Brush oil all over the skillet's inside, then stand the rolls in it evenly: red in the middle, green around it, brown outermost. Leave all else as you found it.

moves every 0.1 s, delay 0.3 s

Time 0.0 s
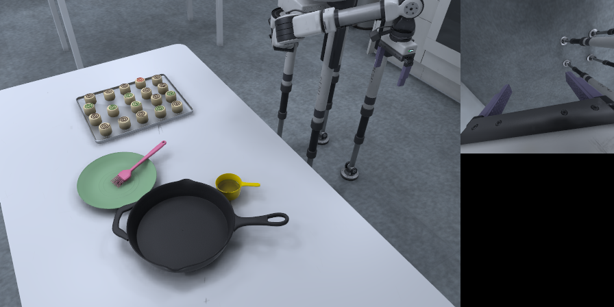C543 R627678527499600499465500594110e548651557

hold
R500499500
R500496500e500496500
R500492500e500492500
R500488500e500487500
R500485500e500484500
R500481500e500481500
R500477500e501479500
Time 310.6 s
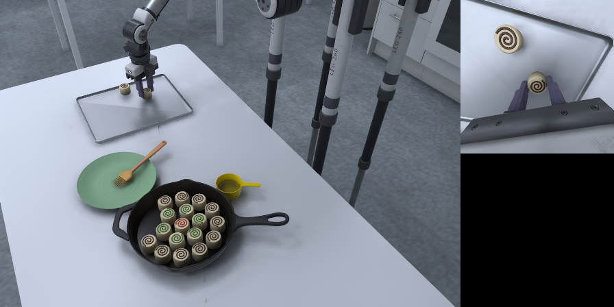C543 R424709547500600500556500583036e480601601

R501472496
R502455489500499500500
R506455472500496500500
R509472451500493500500
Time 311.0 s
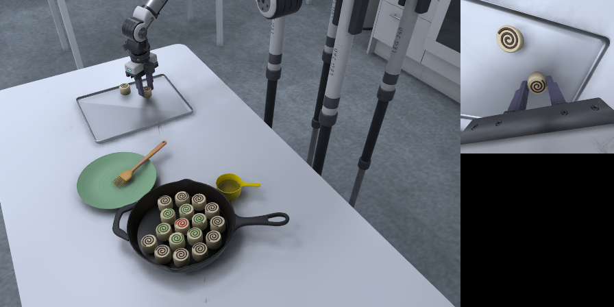C543 R424706547500600500556500583036e480599601

R511490436500491500500
R511498431500490500500
R512499431500490500500
R513500432500490499500
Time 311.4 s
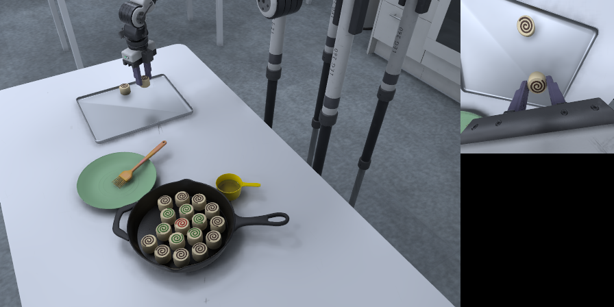C543 R427691537500600500552500586036e479590598

R512500432499490500500
R512500431499490500500
R512499431500490500500
R512499432500491500500
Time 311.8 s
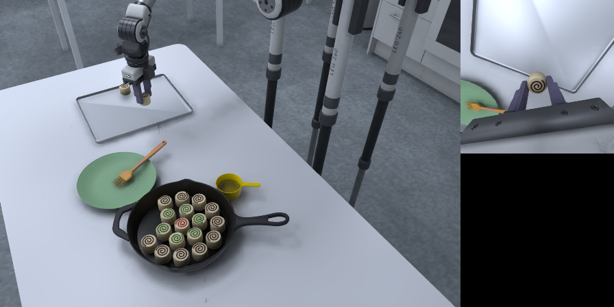C543 R431690509500600501539499592036e465591583

R512499432499491500500
R513499432499490500500
R512499432500490500500
R512499431500490500500
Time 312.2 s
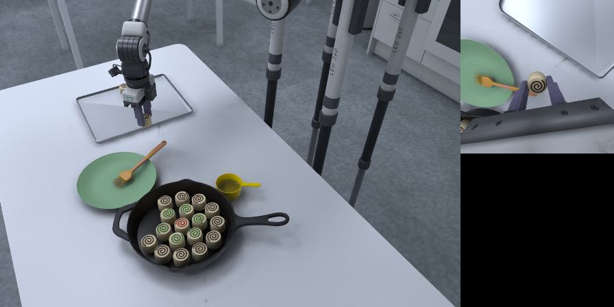C543 R436690481500600500526500596036e452594563

R512499431499490500500
R512499432499490500500
R512499432500491500500
R513499432500491500500
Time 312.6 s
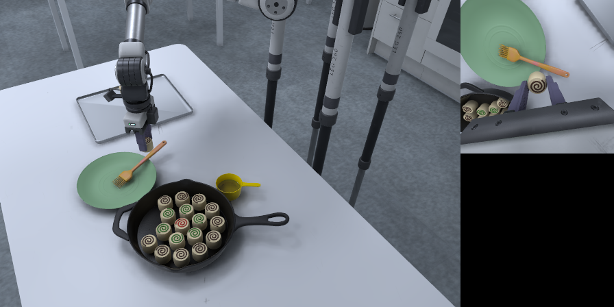C543 R441690454500600501513499599036e445598538

R512504437499491500500
R509515447499492501500
R506520464499495501500
R502516483
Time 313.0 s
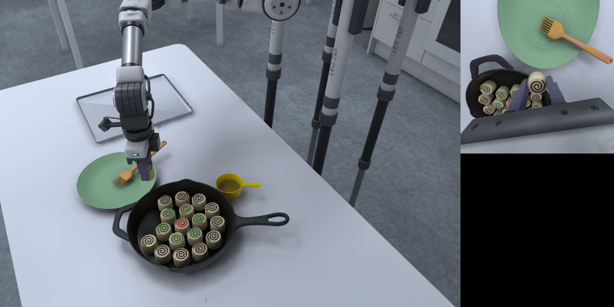C543 R446689426501600501500499600036e445603512

R499508497
hold
hold
R500500500
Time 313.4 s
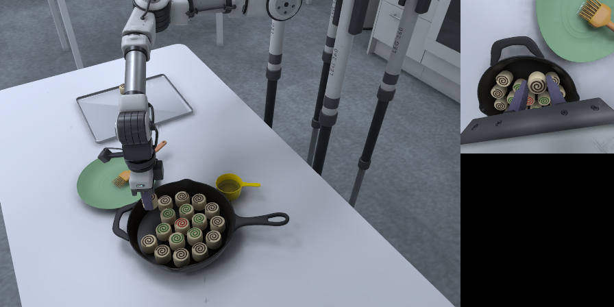C543 R449696410500600500492500600036e449610497

hold
R500501500
R500510501500499500500
R499519502
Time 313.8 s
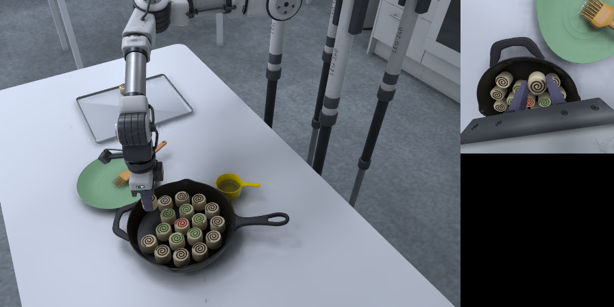C543 R449696410500600500492500600036e449610497

R499526501
R499525500
R500521500
R500514501
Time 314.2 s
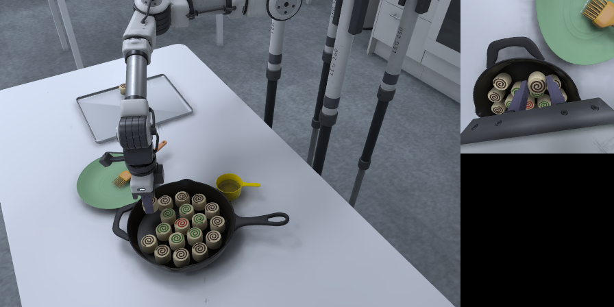C543 R449700411500600500491500600036e449612497

R500506500
hold
hold
R500500500500500500507
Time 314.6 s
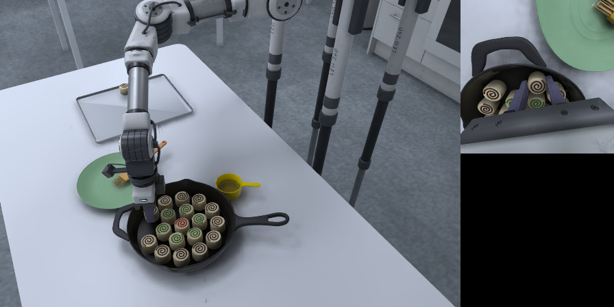C543 R449708411500600500491500600036e449617496

hold
hold
hold
hold
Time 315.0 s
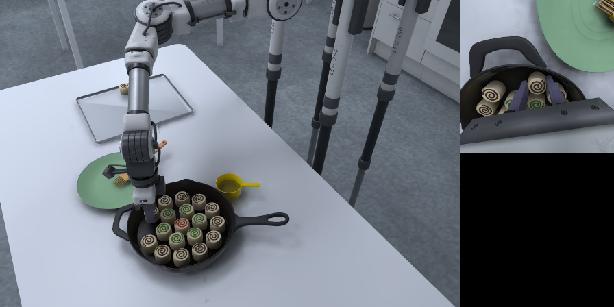C543 R449709411500600500491500600036e449617496

hold
hold
hold
hold
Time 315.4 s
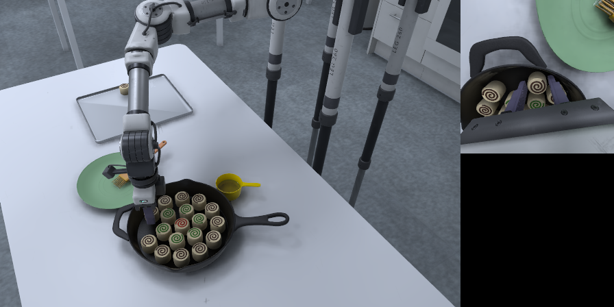C543 R449709411500600500491500600043e449617496

hold
hold
R500499500
R500495500
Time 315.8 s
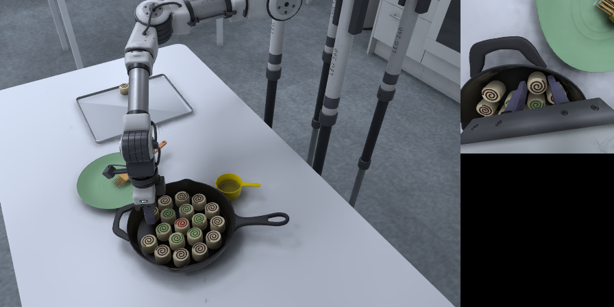C543 R449709411500600500491500600043e449617496

R500477501500501500500
R499458505500503500500
R493458524500511500500
R486475546500520499500
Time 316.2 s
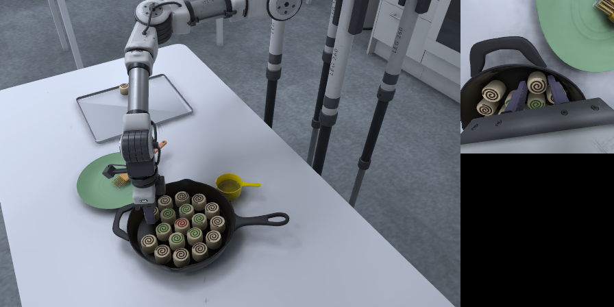C543 R449708411500600500491500600043e449617496

R480491562501527499500
R479498566501530499500
R480500567501531500500
R480501568500531500500
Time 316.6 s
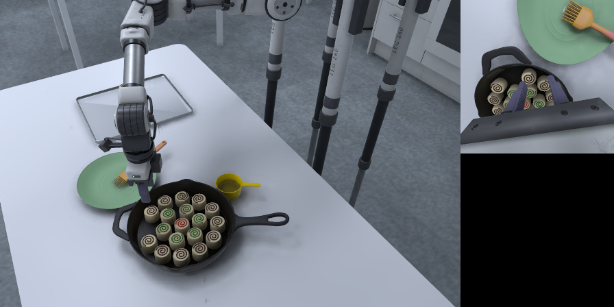C543 R446694420500600499505501600043e446607507

R480501568500530500500
R479501568501530500500
R479500566501530500500
R480500566501530499500
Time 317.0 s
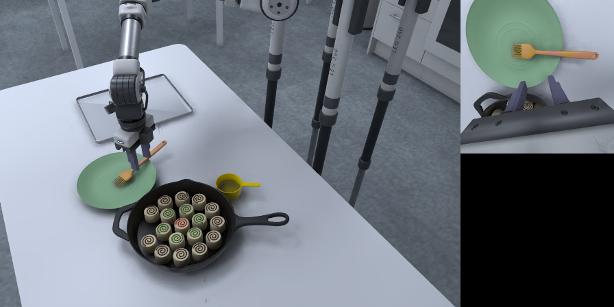C543 R438693446500600499546501589043e444602531

R480500567500530499500
R480501567500530500500
R479500567500530500500
R479500567501530500500
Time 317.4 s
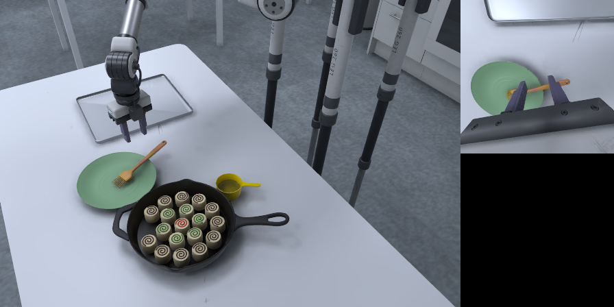C543 R429694474500600500579500562043e448597554

R480500567501530500500
R480501567500530500500
R479500567500530500500
R479500567500530500500
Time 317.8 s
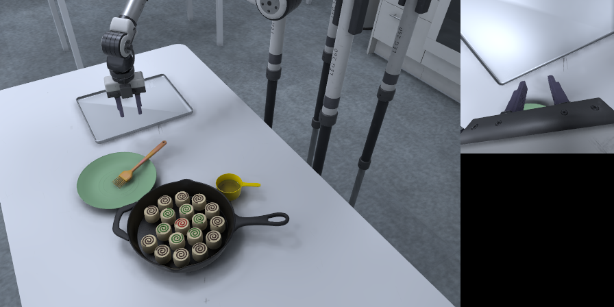C543 R421694501500600500597500524043e457594574

R480500566500530500500
R481501565500530500500
R483509558500527500500
R485517549501522500500
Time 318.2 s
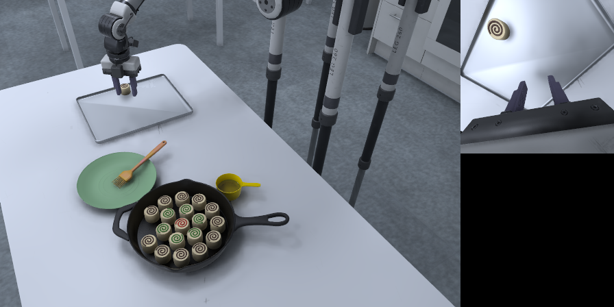C543 R413694528500600500598500481043e468593587

R491518529501513500500
R496512512
R499506501
R500502499
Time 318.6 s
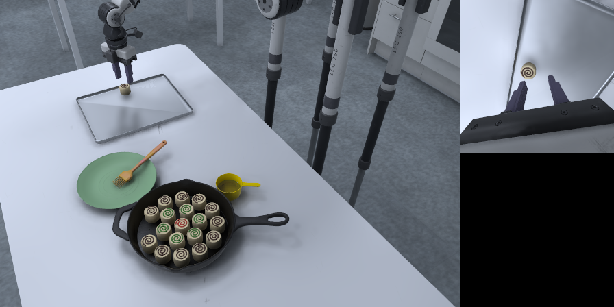C543 R406697552500600500584500446043e474595595

hold
hold
hold
R498510499
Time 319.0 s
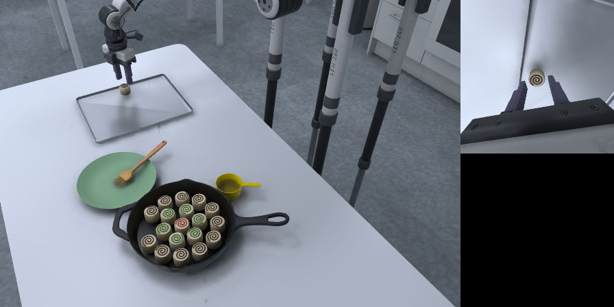C543 R405700555500600500582500443043e474597595

R497519499
R498522499
R499517500
R500509499
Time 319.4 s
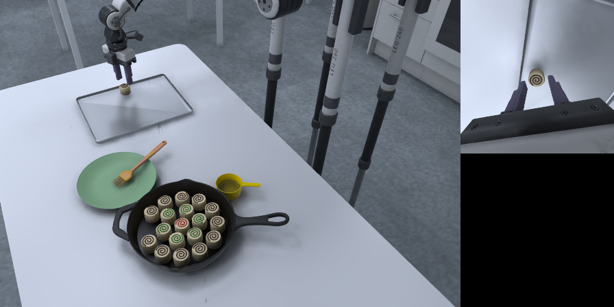C543 R405701555500600500582500443043e473598595

hold
R500500500
hold
hold
